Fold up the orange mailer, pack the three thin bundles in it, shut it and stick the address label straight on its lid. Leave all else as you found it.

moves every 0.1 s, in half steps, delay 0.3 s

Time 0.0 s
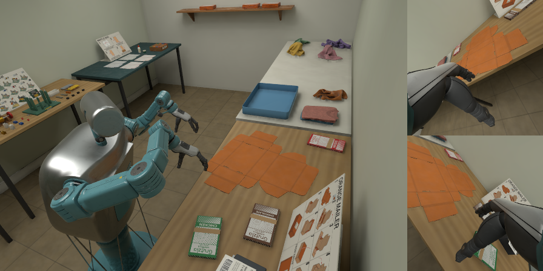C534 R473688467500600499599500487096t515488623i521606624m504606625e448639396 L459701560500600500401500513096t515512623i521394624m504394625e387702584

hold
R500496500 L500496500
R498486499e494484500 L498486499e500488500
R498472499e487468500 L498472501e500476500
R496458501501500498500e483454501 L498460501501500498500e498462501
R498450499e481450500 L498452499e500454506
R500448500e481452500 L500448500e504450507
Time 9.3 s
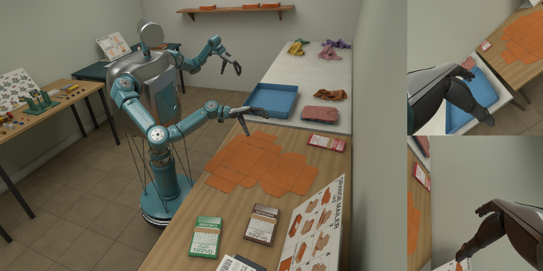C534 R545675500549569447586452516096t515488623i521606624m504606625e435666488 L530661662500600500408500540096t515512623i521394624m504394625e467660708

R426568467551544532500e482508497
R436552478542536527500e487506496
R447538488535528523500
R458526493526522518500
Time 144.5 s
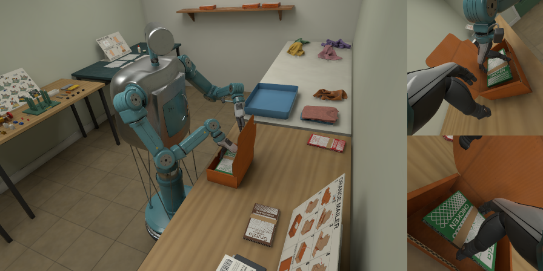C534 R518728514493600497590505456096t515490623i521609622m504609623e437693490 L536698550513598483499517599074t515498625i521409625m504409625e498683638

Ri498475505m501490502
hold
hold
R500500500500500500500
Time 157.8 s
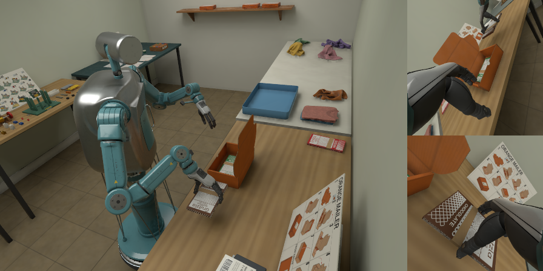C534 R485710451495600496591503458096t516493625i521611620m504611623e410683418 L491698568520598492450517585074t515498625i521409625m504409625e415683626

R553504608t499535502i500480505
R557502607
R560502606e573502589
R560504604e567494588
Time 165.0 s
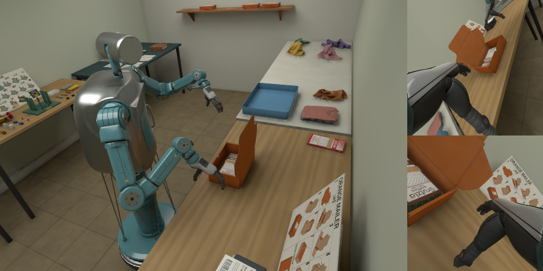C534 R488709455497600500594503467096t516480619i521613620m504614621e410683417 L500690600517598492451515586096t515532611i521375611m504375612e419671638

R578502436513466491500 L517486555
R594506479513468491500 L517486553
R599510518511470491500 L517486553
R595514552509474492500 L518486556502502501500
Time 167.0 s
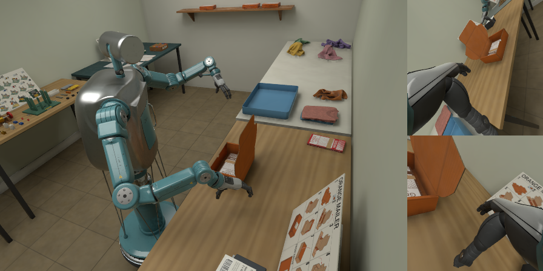C534 R514712441505599516600494503096t516480619i521613620m504614621e417674415 L518682622515599492459513590096t515532611i521375611m504374612e440660644

B514530441
R500500500 B516533436
B517535432
B518536428
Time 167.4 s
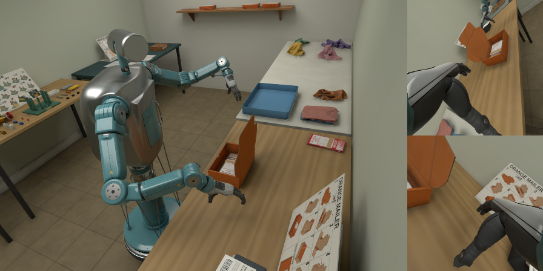C534 R505712434507599515599494487096t516480619i521613620m504614621e404674423 L536683612514599490474513596096t515532611i521375611m504374612e463660645

B519537425
B520539422
B520540420
B521541418
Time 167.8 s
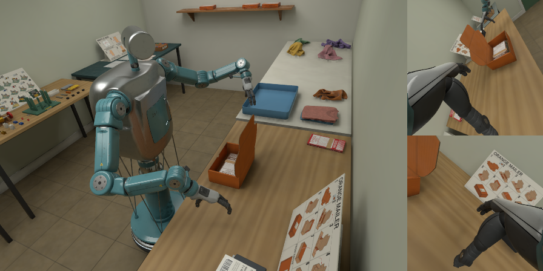C534 R490712426511599513594494467096t516480619i521613620m504614621e388674437 L558683593511599487495513599096t515532611i521375611m504374612e495660641

B521541418
B521541418
B521541419
B521540420
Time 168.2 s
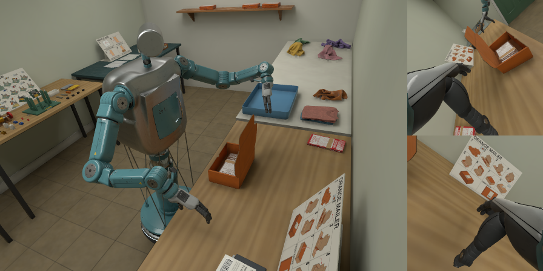C534 R468712420514599510581494442096t516480619i521613620m504614621e375674457 L581682562507599485522513597096t515532611i521375611m504374612e529660628

B520539422
B519538424
B518536427
B517534431
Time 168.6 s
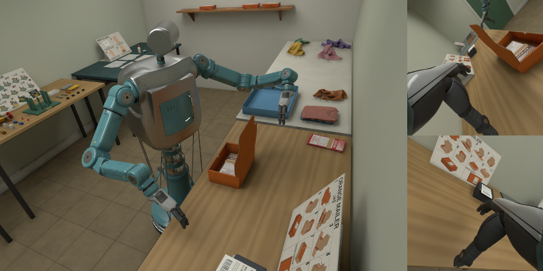C534 R449712421516599506564494424096t516480619i521613620m504614621e368674479 L593683531503599483545513588096t515532611i521375611m504374612e559660607

B516532436
B514530441
B513528447
B512525452
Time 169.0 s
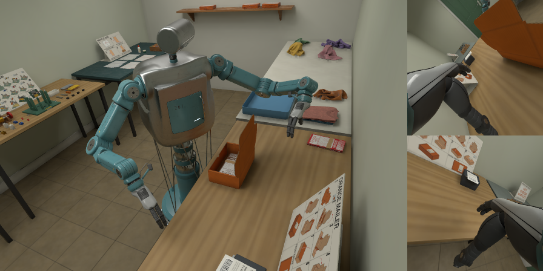C534 R434712424516599503549494413096t516480619i521613620m504614621e365674499 L596683505500599483561513578096t515532611i521375611m504374612e580660583

B510521458
B508517465
B506514472
B505511479
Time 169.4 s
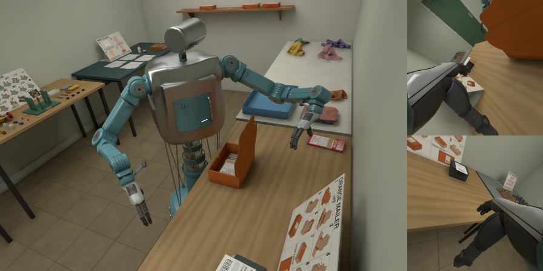C534 R423712429517599500534494406096t516480619i521613620m504614621e367674514 L596683483498599483573513567096t515532611i521375611m504374612e591660564

B503508486
B501504493
hold
hold
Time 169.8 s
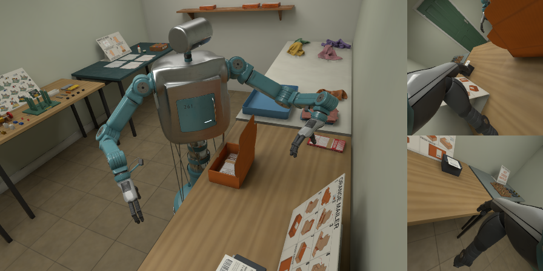C534 R417712433517599499526494404096t516480619i521613620m504614621e368674520 L594683472496599483578513561096t515532611i521375611m504374612e595660555

hold
hold
hold
L524506532504474501500
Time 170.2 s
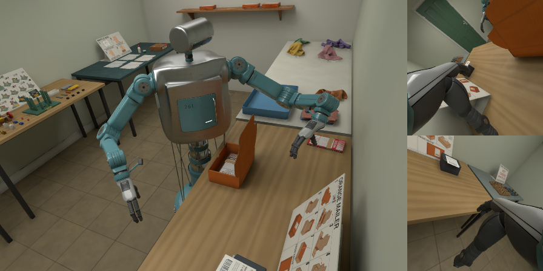C534 R417712433517599499526494404096t516480619i521613620m504614621e368674520 L593682472496599483578513561096t515532611i521375611m504374612e595660555

L547514565508448502500
L557516580509438505500
L557514580509438505500
L556514576510438503500
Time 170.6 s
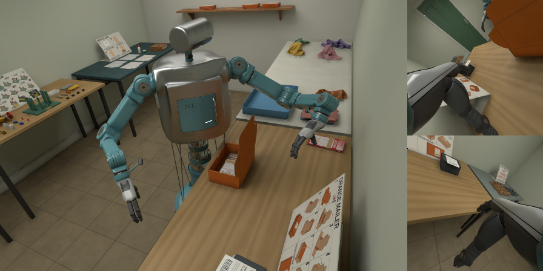C534 R417712433517599499526495404096t516480619i521613620m504614621e368674520 L598684478498599486566512574096t515532611i521375611m504374612e598662565

L554514575510438503500e497498591
L554516575509438505500e487508578
L553518573509438505500e480514567
L550520568510438503500e475518553
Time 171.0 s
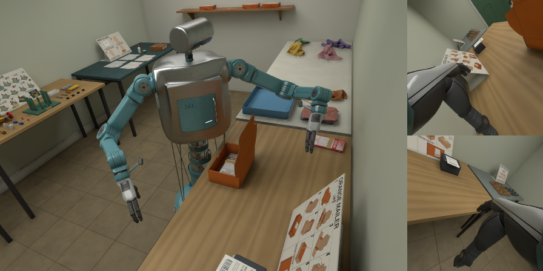C534 R417712433517599499526494404096t516480619i521613620m504614621e368674520 L609686493501600491531509595096t515532611i521375611m504374612e599661587

L548522563508436502500
L545522560508436502500
L542524555508438502500
L537526549506438502500
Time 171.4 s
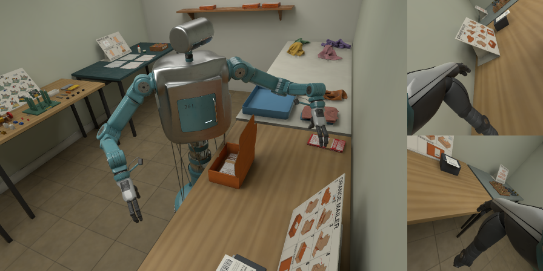C534 R417712433517599499526494404096t516480619i521613620m504614621e368674520 L621690509501600497480503598096t515532611i521375611m504374612e594665599

L534526546506436502500
L533526542504436501500
L532528539504436501500
L528528538503438503500
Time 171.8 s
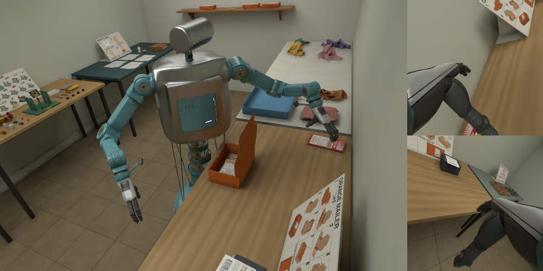C534 R417712433517599499526495404096t516480619i521613620m504614621e368674520 L629695519499600500443500582096t515532611i521375611m504374612e589669603

L527528535504438501500
L527528535504436501500
L529528536504436501500
L529528536504438501500
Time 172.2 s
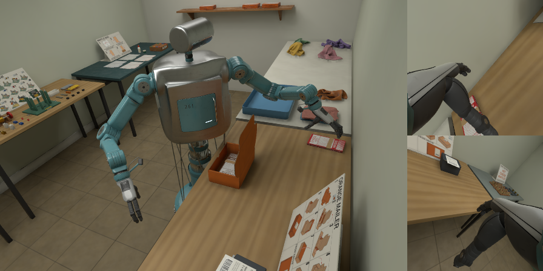C534 R417712433516599499526495404096t516480619i521613620m504614621e368674520 L635700528497600501412497547096t515532611i521375611m504374612e586674602

L529528536504438501500
L529528536502436501500
L529526534502436501500
L527528535504438501500
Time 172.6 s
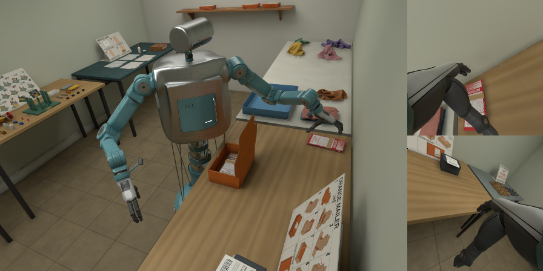C534 R417712433516599499526495404096t516480619i521613620m504614621e368674520 L641706536495600502400495502096t515532611i521375611m504374612e584678596

L529526536504438501500e509500463
L529526536504438501500
L531526537504438501500
L529526536504438501500
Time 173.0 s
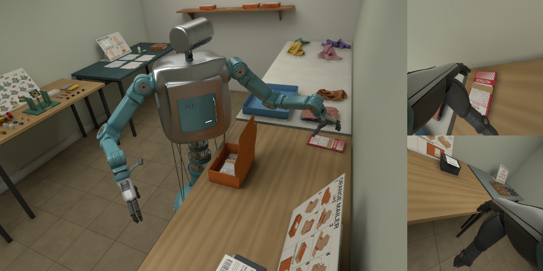C534 R417712433516599499526495404096t516480619i521613620m504614621e368674520 L648713544493600500413494452096t515532611i521375611m504374612e584679588

L525524533502442499500
L516516522502464499500
hold
L500500500500498500500
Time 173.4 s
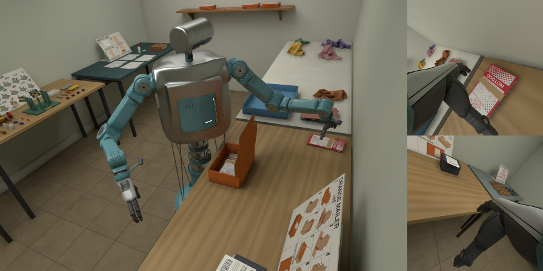C534 R417712433516599499526495404096t516480619i521613620m504614621e368674520 L654718552492600499443495418096t515532611i521375611m504374612e587677578

hold
L500508500
L502544499
L504580499
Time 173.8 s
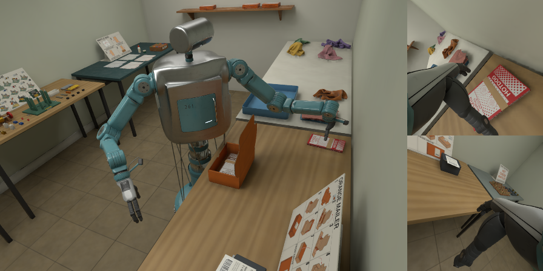C534 R417712433516599499526495404096t516480619i521613620m504614621e368674520 L655719553492600499448495415096t515532611i521375611m504374612e588677577

L502584499
L501566498501502498500
L500534500
L500512500
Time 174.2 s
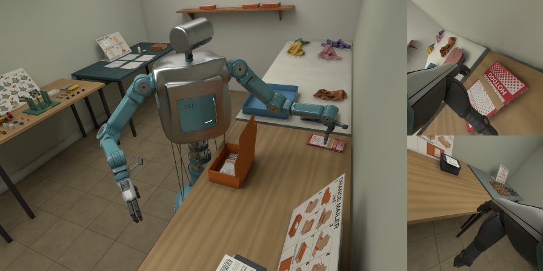C534 R417712433516599499526495404096t516480619i521613620m504614621e368674520 L655730553492600499448495415096t515532611i521375611m504374612e586678574

hold
hold
Lt500497502i500502502m500503502
Lt500495504i500505504m500505504
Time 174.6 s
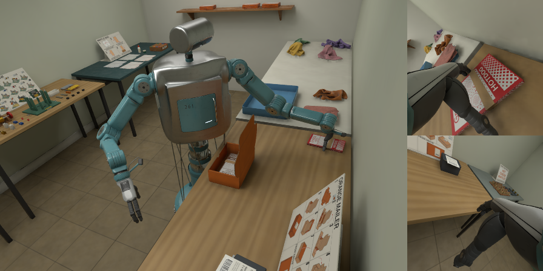C534 R417712433516599499526495404096t516480619i521613620m504614621e368674520 L655736553493600499447496415096t515532611i521375611m504374612e585679573

Lm500505504
Li500505504m500505504
Lt500498501i500505504m500506504
Li500505503m500507504
Lt500498501i500507504m500508504
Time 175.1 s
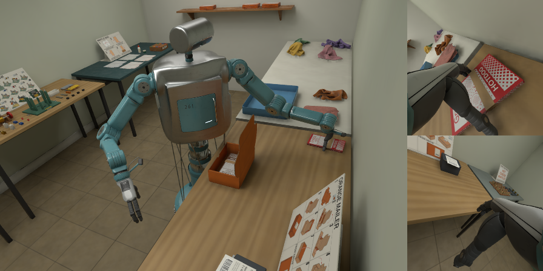C534 R417712433517599499526495404096t516480619i521613620m504614621e368674520 L655736553493600500447496415096t515528614i521379615m504376615e585679573

Lt500498501i500507504m500508504
Lt500497502
L497506497t500497502i500502501m500507504
Lt500497502i500501500m500508504
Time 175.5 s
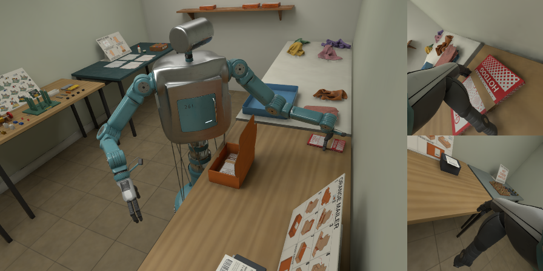C534 R417712433517599499526495404096t516480619i521613620m504614621e368674520 L656736553494600500447497415096t515525615i521384618m504379617e585679573

Lt500497502
Lt500496502m500509504
Lm500510504
Lt500497501
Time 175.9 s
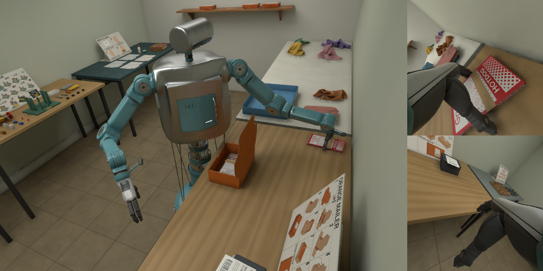C534 R417712433517599499526495404096t516480619i521613620m504614621e368674520 L656735553494600501447498415096t515522618i521386619m504380619e585679573

Lm500510504
Lt500499501
Lm500511504
Lt500504498
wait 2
Lm501511504
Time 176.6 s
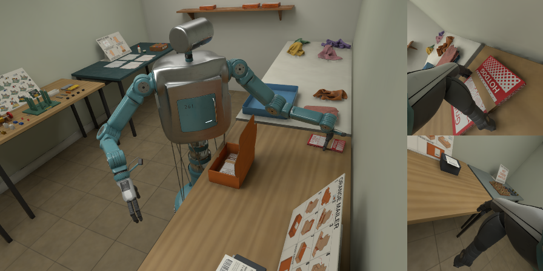C534 R417712433517599499526494404096t516480619i521613620m504614621e368674520 L656735553494600501447498415096t515518620i521386619m504381620e585679573

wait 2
Lt500496502i500502501m500508502
Lt500486504i500509503m500512502
Lt501474507i500517505m500516503
Lt501467505i500521505m501519503
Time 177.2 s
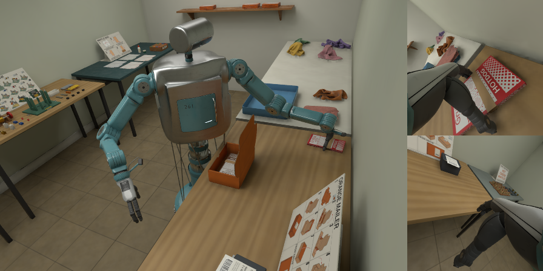C534 R417712433517599499526494404096t516480619i521613620m504614621e368674520 L656735553494600502447498415096t515521618i521386619m504381621e585679573

Li500519504
hold
Lt501476502i499521504m500511503
hold
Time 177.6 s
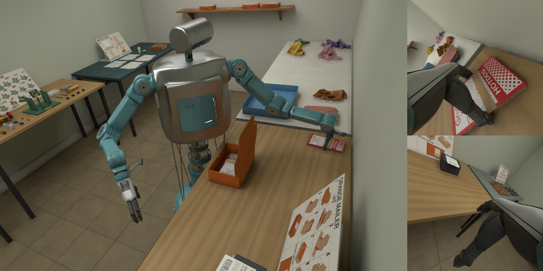C534 R417712433517599499526494404096t516480619i521613620m504614621e368674520 L656735553494600501447498415096t515508622i522391621m504389621e585679573

L497510497t501475502m500512503
L497498497i498522505
L497484497
L499458498
L500438500t502472503m501508502
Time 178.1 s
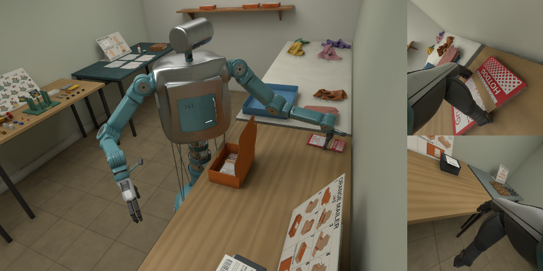C534 R417712433517599499526495404096t516480619i521613620m504614621e368674520 L656734553494600501447498415096t514508622i521391621m504391622e585679573

L499452502
hold
hold
hold
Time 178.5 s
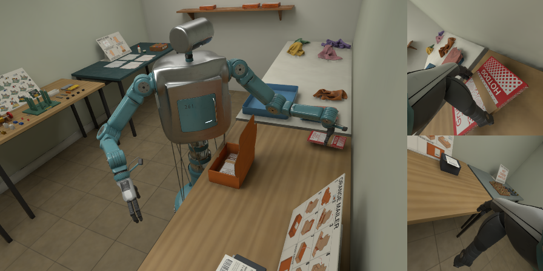C534 R417712433517599499526494404096t516480619i521613620m504614621e368674520 L655725553493600499447496415096t515510622i521393622m504393623e586678576

B500499501
B499494504
B498484511
B497472519
B497461527
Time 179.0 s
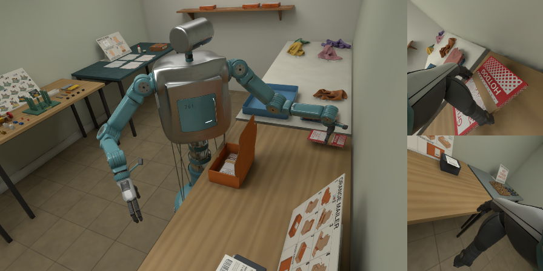C534 R417712433516599499526495404096t516480619i521613620m504614621e367674520 L655725553493600499448496415096t516510623i521393622m504392623e585678576

B496452533
B495445538
B495440541
Lt499472501i499522504m501508501 B495437543
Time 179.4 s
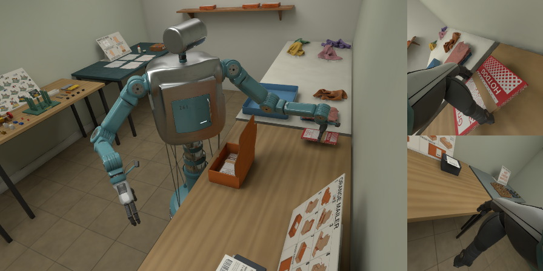C534 R412712426516599500534495406096t516480619i521613620m504614621e356674509 L640725565493600499454496411096t516509623i521392622m504392623e570678582

B496436544
B496437544
Lt498475501i499525505 B496440541
B496446537
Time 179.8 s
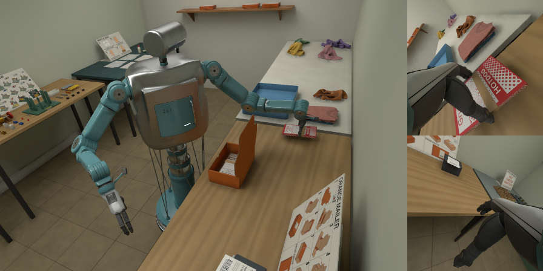C534 R406712416516599502544495410096t516480619i521613620m504614621e340674489 L617725579493600498465495407096t516508624i521391621m504390623e541678589

B496454532
B496463527
B497473519
B498484511
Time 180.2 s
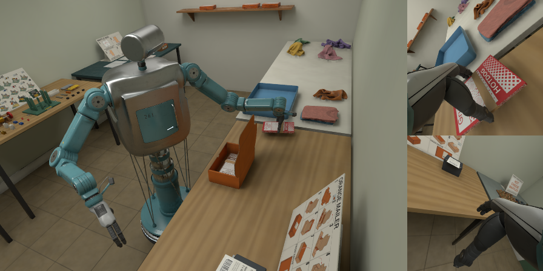C534 R402712403516599504555495417096t516480619i521613620m504614621e327674469 L590725592493600497476496403096t516507624i521390621m504390623e516678592

hold
hold
L493496502500512500500 B500500500
L480488502500528500500i499527505
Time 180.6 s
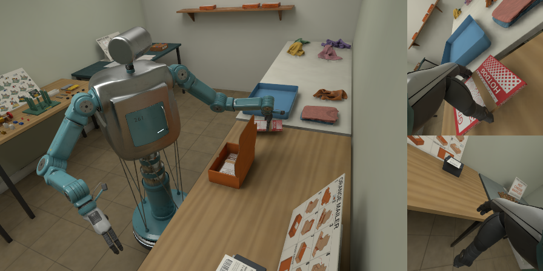C534 R400712398516599505559495419096t516480619i521613620m504614621e323674462 L579725596494600497481496402096t516507624i521390621m504390623e507678593

L467482505500544500500
L462480507500556500500
L460478509500562500500
L456476506499564502500
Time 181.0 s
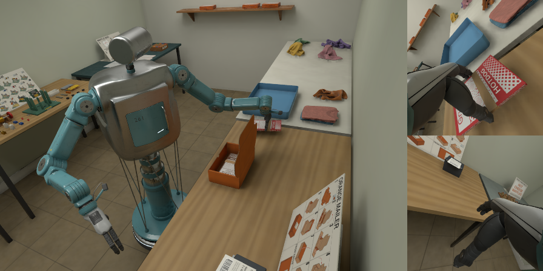C534 R400712398516599505559495419096t516480619i521613620m504614621e323674462 L576723597493600498464496407096t516507624i521390621m504390623e501681600

L456476506499562502500
L458478506500562500500e440484572
L458478506500562500500
L455476503499562502500
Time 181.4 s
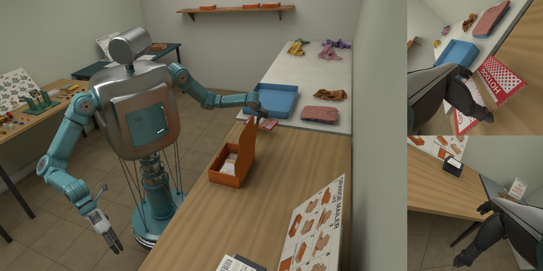C534 R400712398516599505559494419096t516480619i521613620m504614621e323674462 L567718598493600502426496433096t516507624i522390621m504390623e488681615

L452476494499562502500
L450478480500562500500t498476501i499528505
L444482458500560500500
L441486434499554502500e473478527
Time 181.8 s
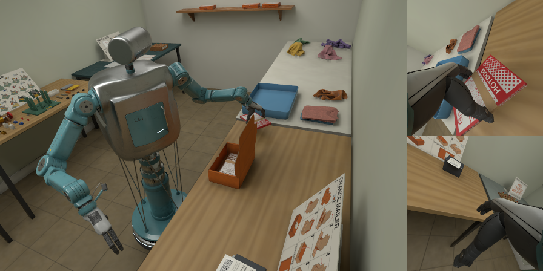C534 R401712398516599505559494419096t516480619i521613620m504614621e323674462 L557713599494600505404496473096t516507624i522390621m504390623e475677628

L443492412498540501500e493492508
L449498399498526501500
L453502394499516502500
L456502392499514502500
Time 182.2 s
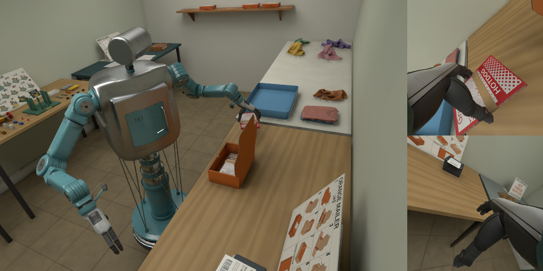C534 R400712398516599505559494419096t516480619i521613620m504614621e323674462 L547710588496600507401496509096t515508624i522390621m504390623e469673633

L457502393500514500500
L457502393500512500500t500477501i498529505
L456502392499512502500
L456502390498514501500
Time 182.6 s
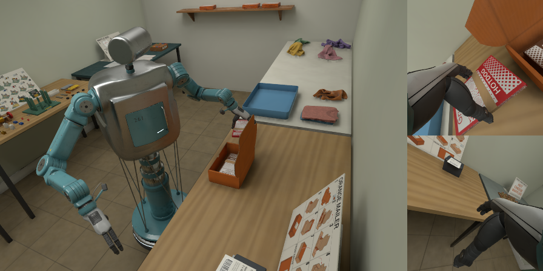C534 R401712398516599505559495419096t516480619i521613620m504614621e323674462 L537711566497600507403495522096t515508624i522390621m504390623e476678626

L456502390498514499500
L456502392500514500500
L456502392499512502500
L459502395498512501500
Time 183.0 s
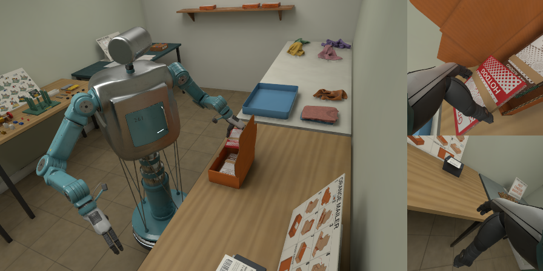C534 R401712398516599505559495419096t516480619i521613620m504614621e323674462 L526712540498600507406496532096t515508624i522390621m504390623e485685611

L466500414498512501500
L474500440500508500500
L487500469500504500500
L495500488
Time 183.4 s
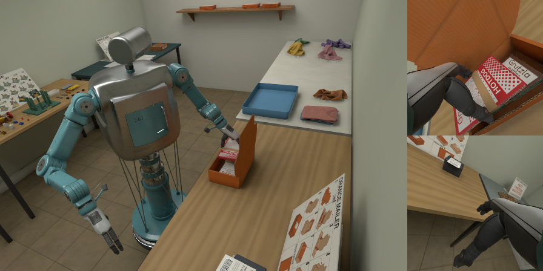C534 R401712398516599505559495419096t516480619i521613620m504614621e323674462 L519712521498600507408495540096t515508624i522390621m504390623e488691592

hold
hold
L510522495
L517546491t501477501i498530505m500509501e499498510
